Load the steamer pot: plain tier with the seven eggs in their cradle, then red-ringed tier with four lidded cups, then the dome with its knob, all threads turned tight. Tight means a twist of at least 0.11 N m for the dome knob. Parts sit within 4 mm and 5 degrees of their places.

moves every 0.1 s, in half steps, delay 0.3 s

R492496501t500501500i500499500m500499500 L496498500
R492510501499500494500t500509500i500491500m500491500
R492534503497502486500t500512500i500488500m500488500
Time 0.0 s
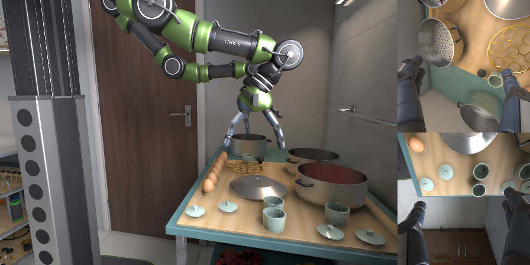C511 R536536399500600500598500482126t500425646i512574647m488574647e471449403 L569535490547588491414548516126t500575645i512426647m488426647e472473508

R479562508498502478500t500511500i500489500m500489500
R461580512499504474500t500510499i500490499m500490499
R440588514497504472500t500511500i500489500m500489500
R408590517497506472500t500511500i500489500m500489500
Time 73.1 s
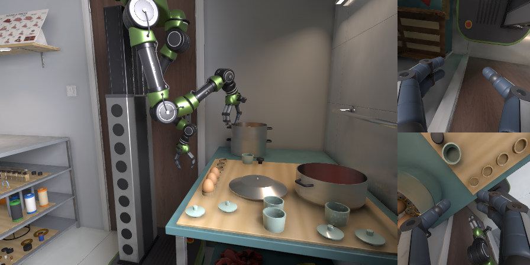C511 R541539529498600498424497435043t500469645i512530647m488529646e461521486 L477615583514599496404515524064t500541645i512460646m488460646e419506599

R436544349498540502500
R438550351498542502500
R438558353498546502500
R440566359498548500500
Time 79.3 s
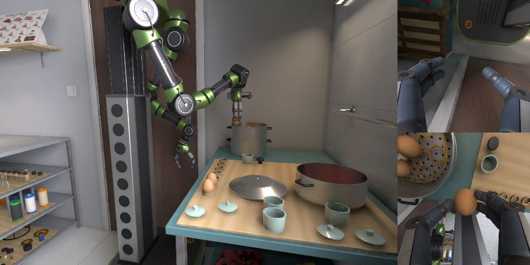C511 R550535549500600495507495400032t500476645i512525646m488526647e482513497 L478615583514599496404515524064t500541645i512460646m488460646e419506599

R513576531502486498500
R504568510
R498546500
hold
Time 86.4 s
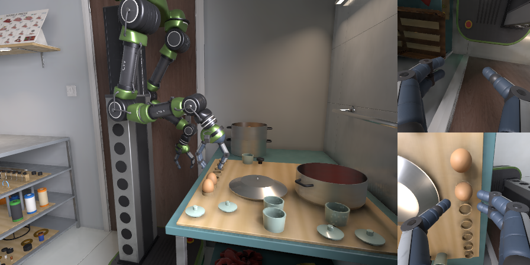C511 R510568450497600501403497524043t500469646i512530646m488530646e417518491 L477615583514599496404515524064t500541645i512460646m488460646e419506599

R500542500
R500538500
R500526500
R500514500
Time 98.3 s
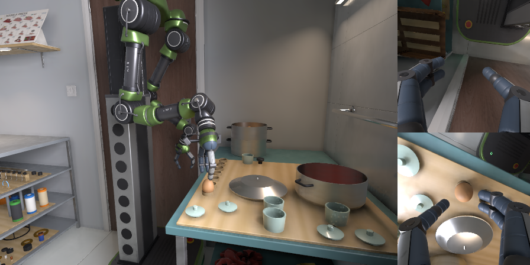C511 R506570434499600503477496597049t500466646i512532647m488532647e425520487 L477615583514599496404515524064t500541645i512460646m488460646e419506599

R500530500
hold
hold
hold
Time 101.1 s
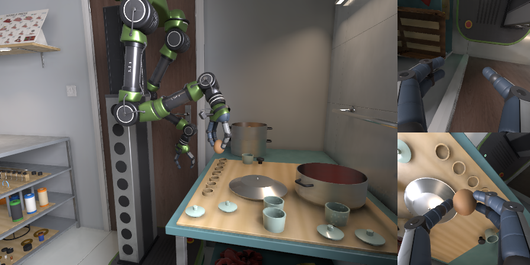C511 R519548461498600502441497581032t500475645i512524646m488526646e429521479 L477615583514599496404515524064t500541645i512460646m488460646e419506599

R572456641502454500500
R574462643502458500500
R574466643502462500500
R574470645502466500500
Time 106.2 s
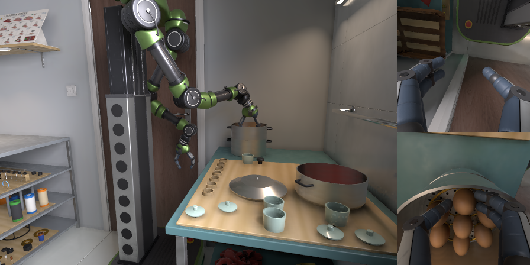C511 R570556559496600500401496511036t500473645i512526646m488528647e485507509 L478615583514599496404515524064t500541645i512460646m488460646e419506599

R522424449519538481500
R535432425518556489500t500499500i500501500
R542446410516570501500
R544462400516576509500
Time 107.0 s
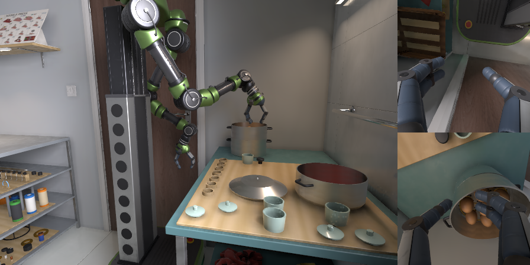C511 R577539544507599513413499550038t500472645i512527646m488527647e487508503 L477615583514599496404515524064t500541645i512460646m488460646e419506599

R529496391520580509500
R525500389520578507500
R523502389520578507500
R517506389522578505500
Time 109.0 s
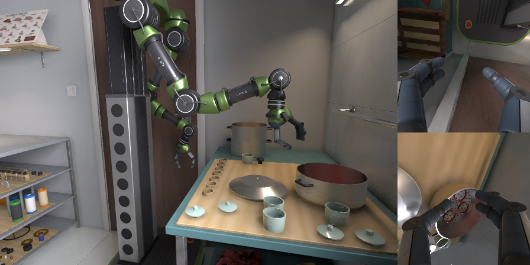C511 R587549449559581502580442511038t500472645i512527646m488527647e485513468 L478615583514599496404515524064t500541645i512460646m488460646e419506599

R489540466507530520500
R495524484
R496510494
hold
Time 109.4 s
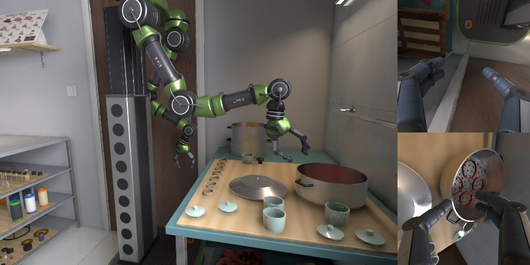C511 R583558436553584487581446479038t500472645i512527646m488527647e487511464 L478615583514599496404515524064t500541645i512460646m488460646e419506599

R496498502500500502500
R498498502
hold
hold
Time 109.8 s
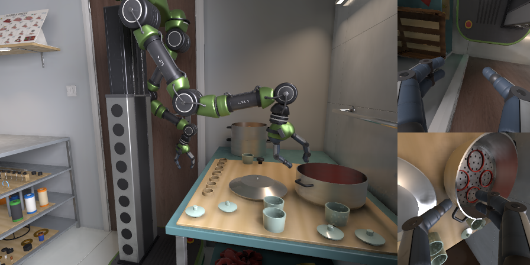C511 R583561434548587486583450475038t500472645i512527646m488527647e489510464 L478615583514599496404515524064t500541645i512460646m488460646e419506599

hold
hold
R498498502
hold
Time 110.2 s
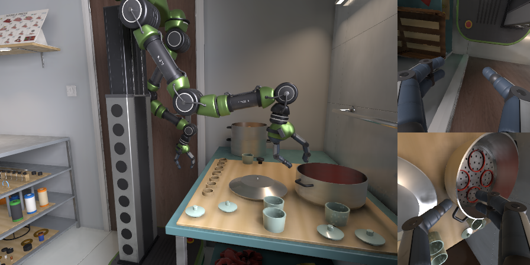C511 R583561434547587486583451475038t500472645i512527646m488527647e489510464 L478615583514599496404515524064t500541645i512460646m488460646e419506599

hold
Rt500508500i500492500m500492500
R498500502t500501500i500499500m500499500
R498502504t500505499i500496499m500496499
R498506506t500505500i500495500m500495500
R500510506t500504500i500496500m500495500
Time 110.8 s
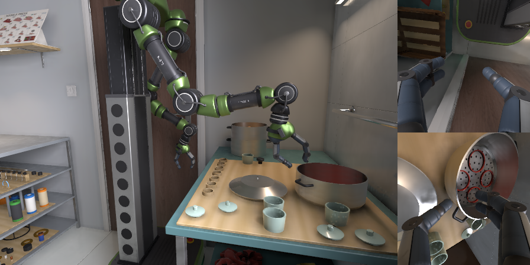C511 R583561435547587486583451475036t500473645i512526646m488526647e489510464 L478615583514599496404515524064t500541645i512460646m488460646e419506599

R500516506t500504501i500496501
R500538504t500504500i500496500m500496500
R498562502t500502500i500499500m500498500
R498582502t500505498i500496499m500495499
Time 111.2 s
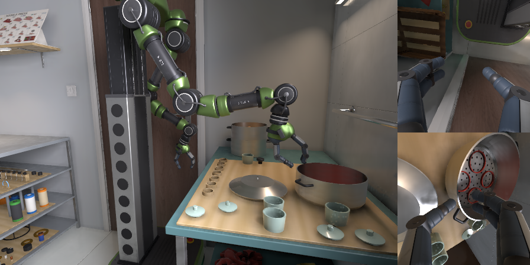C511 R583562435547587486583451475024t500479645i512521646m488520647e489510464 L478615583514599496404515524064t500541645i512460646m488460646e419506599

R498584500t500502500i500499500m500499500
R498570500t500504499i500497499m500497499
R498552500t500499501i500499500m500500501
R496530502
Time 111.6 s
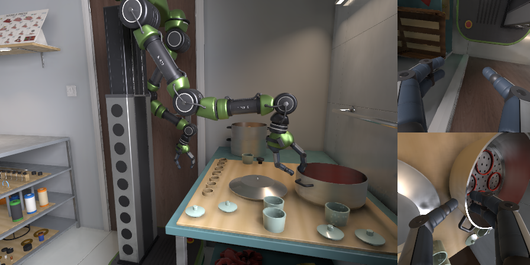C511 R583571436547587486583451475018t500482645i512518646m488517646e489510464 L478615583514599496404515524064t500541645i512460646m488460646e419506599

Ri500500501
hold
R498498500
hold
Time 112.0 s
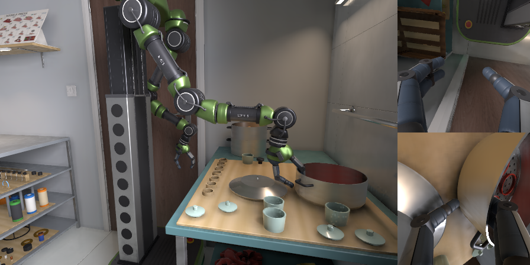C511 R583582436547587486583451475015t500483645i512516646m488516647e490509464 L478615583514599496404515524064t500541645i512460646m488460646e419506599

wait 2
Rt500505500i500494500m500494500
hold
Rt500505500i500494500m500494500
Rt500505500i500494499m500493499
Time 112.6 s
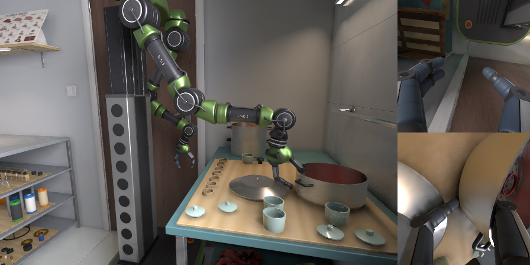C511 R583582436547587486583451475015t500483645i512516647m488516647e490509464 L478615583514599496404515524064t500541645i512460646m488460646e419506599

Rt500505500i500499499m500498499
Rt500505500
Rt500501499i500498499m500498499
Rt500508495i500490496m500490496
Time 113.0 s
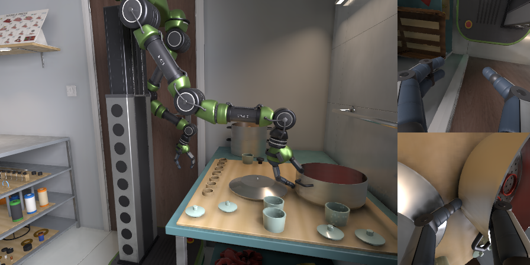C511 R583582436547587486583451475003t500489646i512510647m488509647e490509464 L478615583514599496404515524064t500541645i512460646m488460646e419506599

Rt500517490i500483493m500482492
R500494502500498498500t500522487i500479491m500479490
R502474508500494498500i500481491
R505448516500488498500
R516422539500474500500
R525410561500458498500
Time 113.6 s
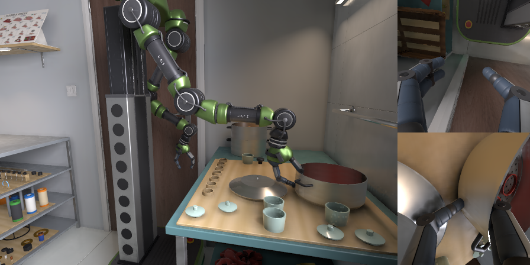C511 R583582436547587486584451475000t500493644i512508646m488507646e490509464 L478615583514599496404515524064t500541645i512460646m488460646e419506599

R533410579500444498500t500520489
R532416587500438498500
R532424591500436498500
R530430593500438496500
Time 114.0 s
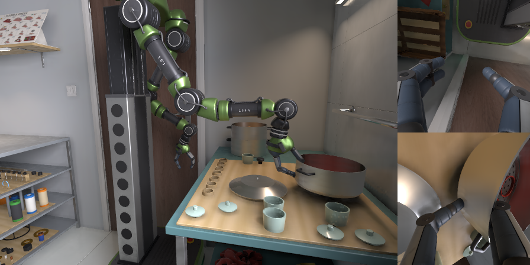C511 R585572441548588493586452486000t500493644i512508646m488506646e491509465 L478615583514599497404515524064t500541645i512460646m488460646e419506599

R526434593500438496500
R524438595500436496500
R522440597500436496500
R520444599500436498500
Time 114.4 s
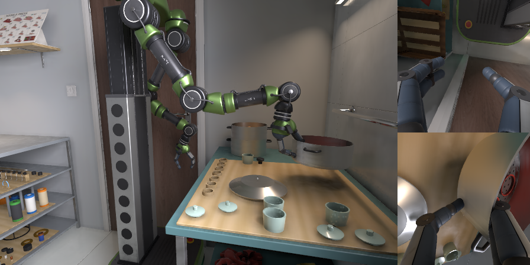C511 R591559457547588511586452518000t500493644i512507646m488507646e495507469 L478615583514599496404515524064t500541645i512460646m488460646e419506599

R516446599502436498500
R514448601502436498500
R510450601502436498500
R508452600502438498500
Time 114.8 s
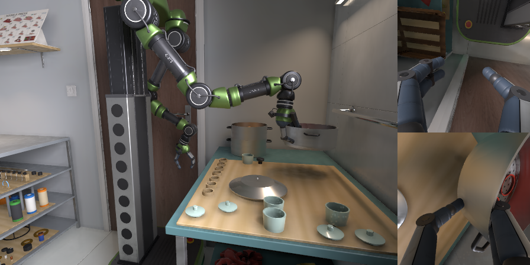C511 R595549474540588527573452548000t500493644i512507646m488507646e500504474 L478615583514599496404515524064t500541645i512460646m488460646e419506599

R504454602502438496500
R502456602504438496500
R498464604504436496500
R496470604504436496500
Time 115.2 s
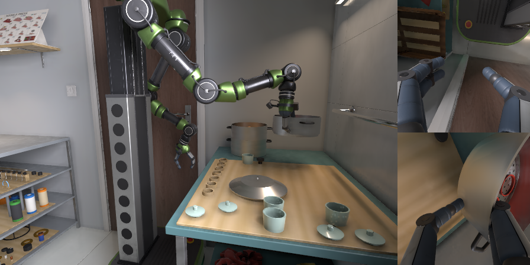C511 R597540494525588541547452574000t500493644i512507646m488507646e508498481 L478615583514599496404515524064t500541645i512460646m488460646e419506599

R492480604504436498500
R490486604504436498500
R488492604502438498500i500481490m500481490
R483494605502438498500
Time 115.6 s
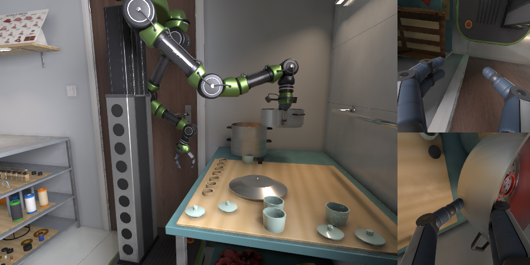C511 R597534512509587548515451586000t500493644i512507646m488507646e512493489 L478615583514599496404515524064t500541645i512460646m488460646e419506599

R479496605502438498500
R475496605504438500500
R474496599504440500500
R474498593504444500500
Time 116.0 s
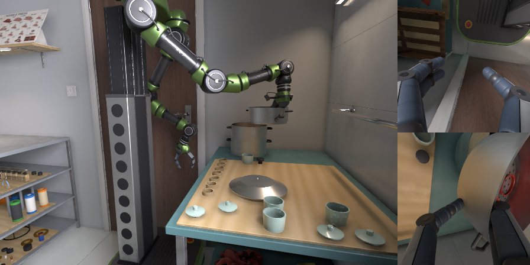C511 R595534528493587548486451586000t500493644i512507646m488507646e514489495 L478615583514599496404515524064t500541645i512460646m488460646e419506599

R479508571502456498500
R484516547502470498500
R491514522t500519490
R494506506504494500500
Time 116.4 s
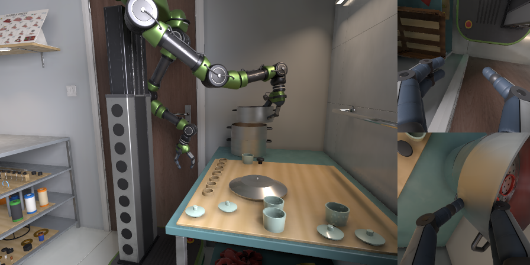C511 R591534545476587542457451576000t500493644i512507646m488507646e516483505 L478615583514599496404515524064t500541645i512460646m488460646e419506599

hold
R496496498504500502500
hold
hold
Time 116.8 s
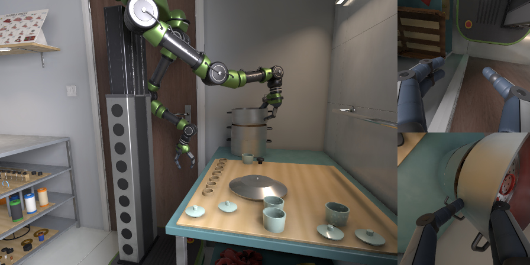C511 R589537552471588539446452569000t500493644i512507646m488507646e516481508 L478615583514599496404515524064t500541645i512460646m488460646e419506599

R498498500504502504500
R498502500
R498504502504502506500
R496506502
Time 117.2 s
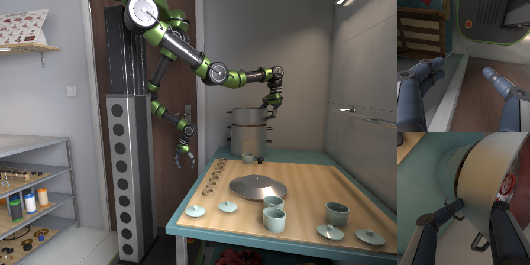C511 R589537552471587539447451569000t500493644i512507646m488507646e516481508 L478615583514599496404515524064t500541645i512460646m488460646e419506599

R496510502
R496518500504500502500
R496522498
R496522496
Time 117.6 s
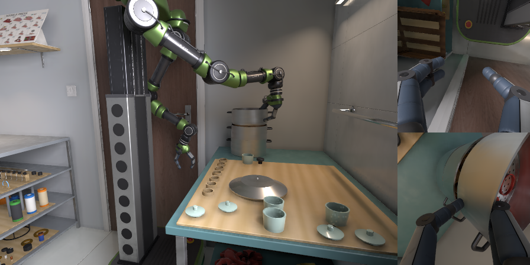C511 R589538553469586540448449569000t500493644i512507646m488507646e517479509 L478615583514599496404515524064t500541645i512460646m488460646e419506599

hold
R498506498
hold
hold
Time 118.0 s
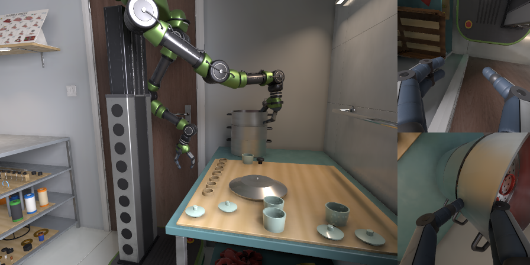C511 R589542553469586540448449569000t500493644i512507646m488507646e518479509 L478615583514599496404515524064t500541645i512460646m488460646e419506599

hold
R496500498500500500500t500514493i500485492m500485492
R496498498t500505498i500495498m500495498
Rt500499500i500501500m500501500
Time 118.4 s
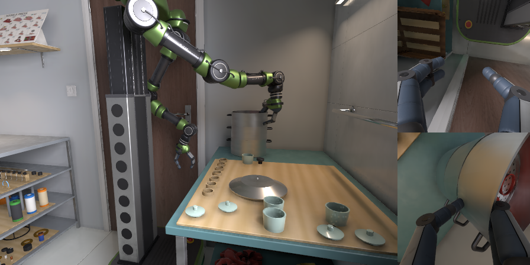C511 R589542553469586541448449569000t500493644i512507646m488507646e518478509 L477615583514599496404515524064t500541645i512460646m488460646e419506599

R496494498t500498500i500502500m500502500
R498478494t500497500i500503500m500503500
R501454488500502500500t500496500i500504500m500504500
R507424468500506500500t500486501i500513500m500514500
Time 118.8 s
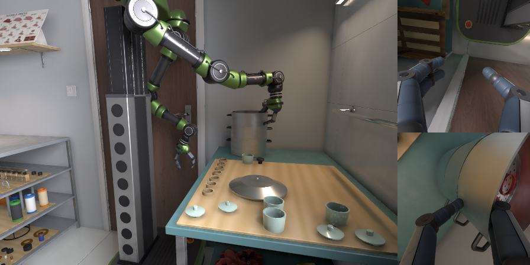C511 R589542553469586540448449569000t500492644i512509647m488508647e517479509 L478615583514599496404515524064t500541645i512460646m488460646e419506599

R516404447500510500500t500479501i500520499m500520499
R526396419502516500500t500473501i500530498m500529498
R534396397500518500500i500529496m500530496
R539406382500522502500i500516498m500517498
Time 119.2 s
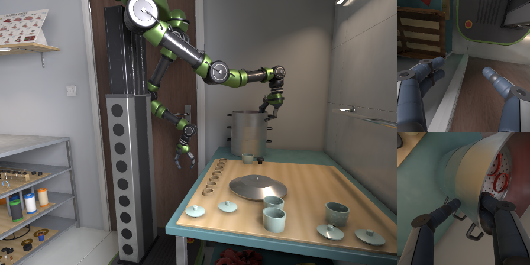C511 R590534550470586541450449570017t500483645i512518647m488518647e517480508 L478615583514599496404515524064t500541645i512460646m488460646e419506599

R539418376500522502500i500502500m500503500
R537438379500522500500i500494502m500495502
R533456391500520500500m500494502
R526478415500514500500
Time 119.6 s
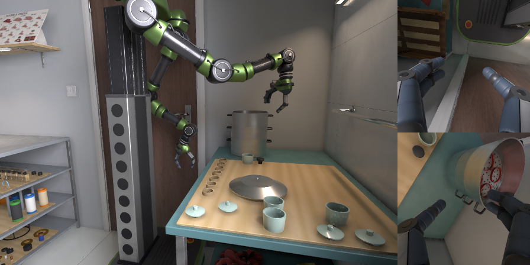C511 R597516530475586545459449576069t500460645i512546645m488546645e522478498 L478615583514599496404515524064t500541645i512460646m488460646e419506599

R519496441500510500500
R507506468
hold
R498500496
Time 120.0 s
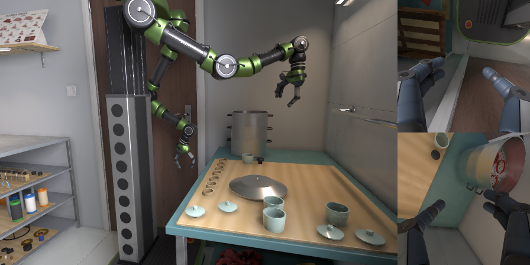C511 R602511515480586547467449579064t500460645i512540647m488541647e525476491 L478615583514599496404515524064t500541645i512460646m488460646e419506599

hold
hold
hold
hold
hold
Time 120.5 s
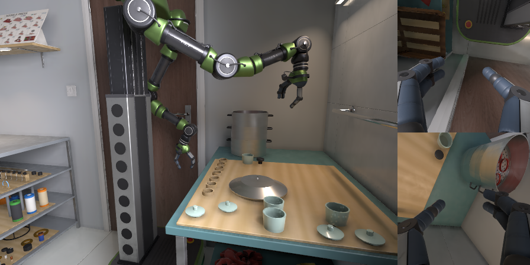C511 R603512513480586547468449580063t500459645i512540647m488540647e525475489 L478615583514599496404515524064t500541645i512460646m488460646e419506599

R496498498
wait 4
B499498505
B496495513
B493491524
R494498498 B490486534
B487482544
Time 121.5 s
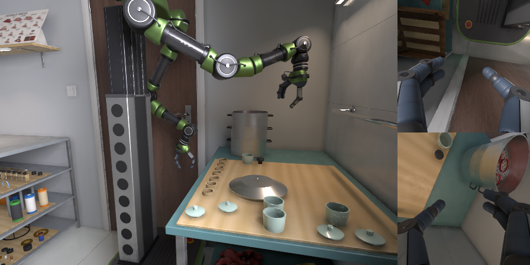C511 R603512514480586547467449579063t500459645i512540647m488540647e525476489 L477615583514599496404515523064t500541645i512460646m488460646e419506599

B485479552
B483476560
B482473567
B480470573
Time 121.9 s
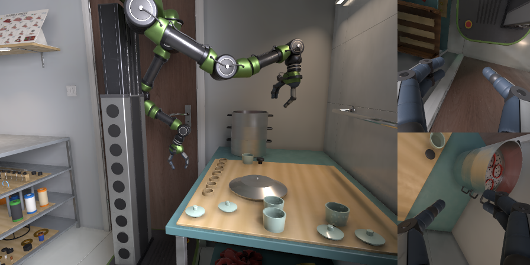C511 R599512526475586545459449575063t500459645i512540647m488540647e524476493 L466615582515599498402515513064t500541645i512460646m488460646e408506593

B479468578
B477466582
B477466584
B477465585
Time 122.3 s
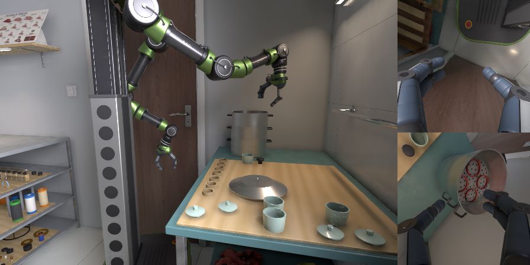C511 R588512548467586539445449566063t500459645i512540647m488540647e521476501 L447615577515599501401515494064t500541645i512460646m488460646e389506577

B477465586
B477465585
B478467582
B479468578
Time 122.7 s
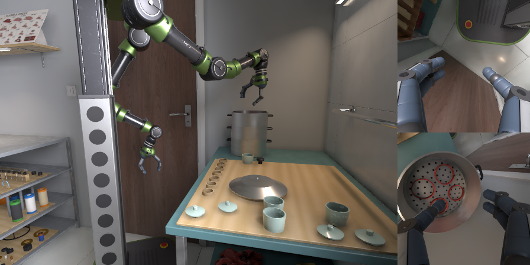C511 R565512574458586528429449549063t500459645i512540647m488540647e514475511 L422615564514599505407515467064t500541645i512460646m488460646e364506545

B480470573
B481472567
B483476560
B485479553
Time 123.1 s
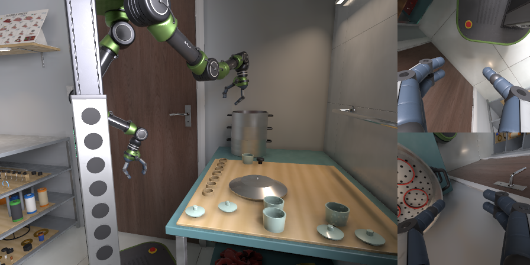C511 R542512591452586518420449532063t500459645i512540647m488540647e506475518 L405615548513599508417515447064t500541645i512460646m488460646e353506517

B488483544
B490486535
B493490525
B496494514
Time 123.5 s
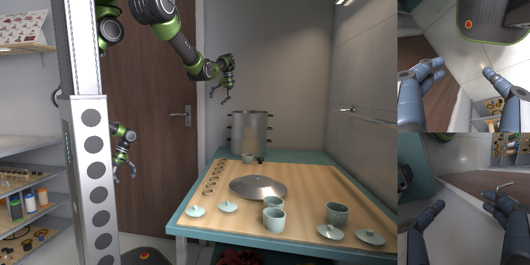C511 R525512598450586511416449519063t500459645i512540647m488540647e500475521 L395615535511599510426515435064t500541645i512460646m488460646e349506497

hold
hold
hold
hold
